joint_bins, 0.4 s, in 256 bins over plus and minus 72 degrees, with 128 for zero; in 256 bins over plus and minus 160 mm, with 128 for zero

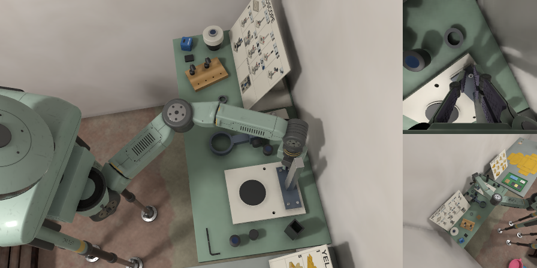R joints -60 101 97 66 73 85 -78, 805 275 50, 5 -8 -100, 96 -28 7, 16. Torso joints 599. Base. Camera 708 -187 1295, -18 39 -90, 97 21 -10

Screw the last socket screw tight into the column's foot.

129 132 134 128 122 124 53 34 128 128 128 128
